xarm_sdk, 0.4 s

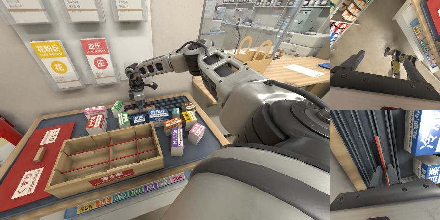R 546 -333 43, 0 0 -100, -87 49 0, 18. L 289 350 196, 0 0 -100, 17 -99 0, 110. Base. Head -46 41. Camera 99 -61 466, 53 -55 -65, -72 -69 0
right.set_servo_cartesian([545.9, -333.4, 43.1, 180.0, -0.3, -119.3])
right.set_gripper_position(140)
left.set_servo_cartesian([289.2, 349.7, 195.6, -179.8, 0.1, 9.9])
left.set_gripper_position(850)
base.move(0.0, 0.0, 0.0)
head.move(-46.0, 40.7)

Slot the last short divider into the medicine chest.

right.set_servo_cartesian([546.1, -333.3, 39.1, 180.1, -0.2, -119.3])
right.set_gripper_position(0)
left.set_servo_cartesian([289.2, 349.4, 195.8, -179.9, 0.1, 9.9])
